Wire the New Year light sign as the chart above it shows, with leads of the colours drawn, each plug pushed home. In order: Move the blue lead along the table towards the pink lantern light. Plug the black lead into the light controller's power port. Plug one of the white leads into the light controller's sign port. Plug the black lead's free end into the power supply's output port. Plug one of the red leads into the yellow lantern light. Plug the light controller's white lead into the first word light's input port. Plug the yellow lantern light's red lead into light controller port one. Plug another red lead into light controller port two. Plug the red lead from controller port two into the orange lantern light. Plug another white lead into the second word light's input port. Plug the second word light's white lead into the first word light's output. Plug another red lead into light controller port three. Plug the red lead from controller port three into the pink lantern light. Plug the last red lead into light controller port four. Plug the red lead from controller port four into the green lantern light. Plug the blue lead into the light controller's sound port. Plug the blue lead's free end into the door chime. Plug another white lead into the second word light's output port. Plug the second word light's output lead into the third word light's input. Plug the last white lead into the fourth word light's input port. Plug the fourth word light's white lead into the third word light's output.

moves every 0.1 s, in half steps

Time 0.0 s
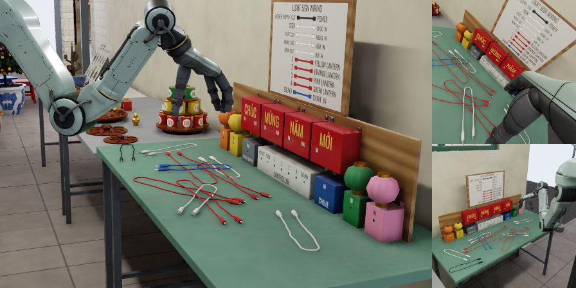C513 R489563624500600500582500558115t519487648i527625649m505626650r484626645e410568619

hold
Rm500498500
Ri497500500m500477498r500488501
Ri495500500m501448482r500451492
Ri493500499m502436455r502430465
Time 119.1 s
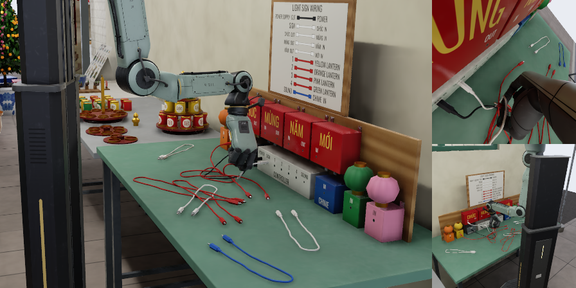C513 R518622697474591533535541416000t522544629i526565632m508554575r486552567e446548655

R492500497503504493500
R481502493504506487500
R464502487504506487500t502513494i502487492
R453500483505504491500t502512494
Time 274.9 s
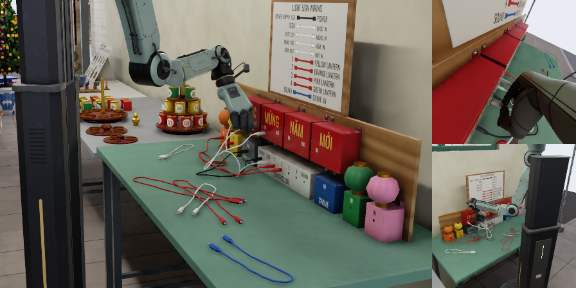C513 R525602732515596524537517409000t521545629i525564631m508554575r487551567e453544674

R513498508t505522487i505479486
R516496510
R518496510
R520496511t505522486
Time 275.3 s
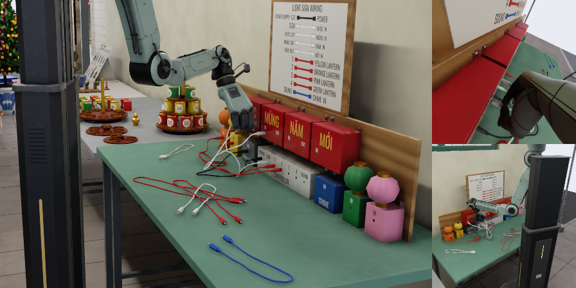C513 R525602732515596523537517409000t520545629i525564631m508554575r487551567e454544674

R522496513
hold
hold
R511498508502498500500
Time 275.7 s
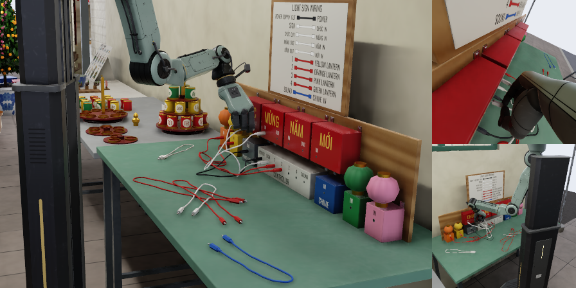C513 R526602732515596524537517409000t520545629i525564631m508554575r487551567e454544674

R505500505
R498500500
R494500499
R493500497
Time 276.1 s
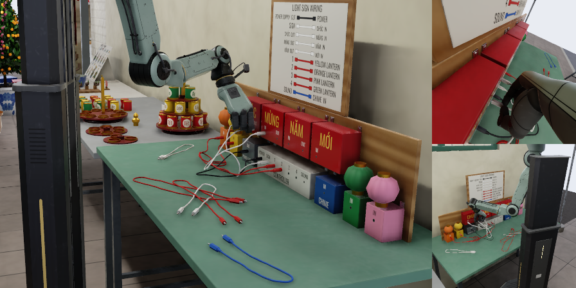C513 R525602732515596524537517409000t522545629i525564631m508554575r487551567e453544673

hold
hold
hold
hold
R498500500
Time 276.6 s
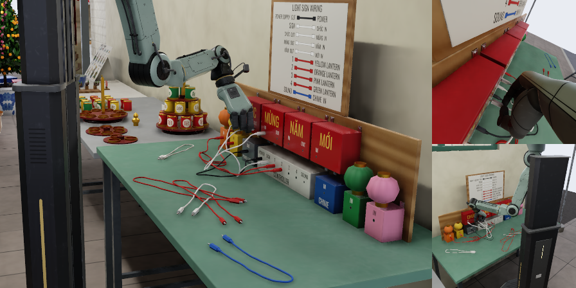C513 R525602732515596524538517409000t522545629i525563631m508554575r487551567e453544673

Rt503516490i503487490m500500502r500499503
Rt501502497i500501497m500498508r500499506
Rt501492500i499511499m500498512r500497511
Rt500490501i498513500
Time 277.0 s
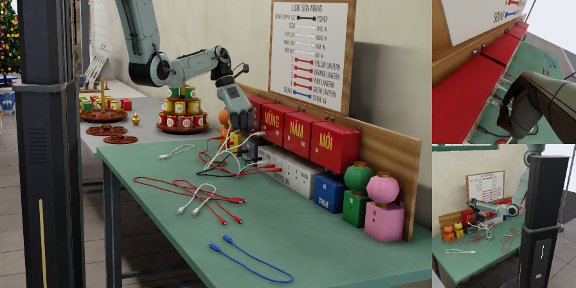C513 R524602732515596524538517409000t522544628i525567629m508552583r487550574e453544673

R498498498t500491500i498512501m500500506r500499506
R489490494t500497500i499504501
R476482489
R465476485
